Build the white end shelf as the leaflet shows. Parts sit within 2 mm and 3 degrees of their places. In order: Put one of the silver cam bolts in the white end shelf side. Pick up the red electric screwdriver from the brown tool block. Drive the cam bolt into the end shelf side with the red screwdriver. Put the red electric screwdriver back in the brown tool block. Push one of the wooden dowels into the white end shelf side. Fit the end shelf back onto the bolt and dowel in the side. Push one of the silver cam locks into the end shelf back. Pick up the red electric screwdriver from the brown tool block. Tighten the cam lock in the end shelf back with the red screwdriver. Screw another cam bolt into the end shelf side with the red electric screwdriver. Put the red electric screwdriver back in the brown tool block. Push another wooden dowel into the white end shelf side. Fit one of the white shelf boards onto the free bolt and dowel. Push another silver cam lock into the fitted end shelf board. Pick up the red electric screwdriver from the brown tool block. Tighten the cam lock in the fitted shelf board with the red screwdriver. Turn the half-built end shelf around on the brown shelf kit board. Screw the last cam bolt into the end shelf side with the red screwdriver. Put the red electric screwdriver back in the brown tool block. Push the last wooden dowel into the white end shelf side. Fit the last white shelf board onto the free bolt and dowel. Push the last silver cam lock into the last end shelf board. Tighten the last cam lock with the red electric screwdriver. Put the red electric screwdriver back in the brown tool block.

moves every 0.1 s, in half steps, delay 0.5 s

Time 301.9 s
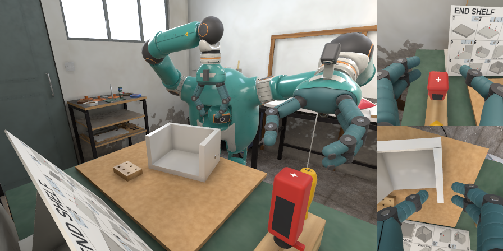C519 R516539402501600500590499457036t500473645i512526646m488526647e465491456 L541529313440551438428501570061t500540645i512462646m488462646e619517407

hold
hold
hold
hold
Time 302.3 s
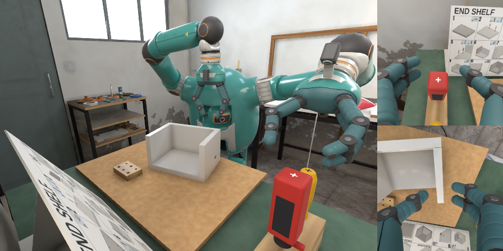C519 R516539402501600500590499457036t500473645i512526646m488526647e465491456 L541529313440551438428501570061t500540645i512462646m488462646e619517407

hold
hold
hold
hold
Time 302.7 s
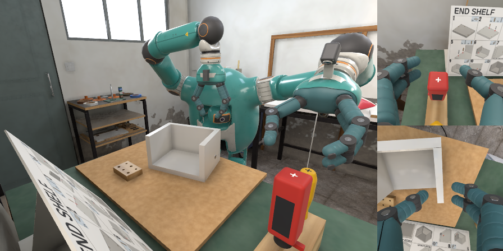C519 R516539402501600500590499457036t500473645i512526646m488526647e465491456 L541529313440551438428501570061t500540645i512462646m488462646e619517407

done
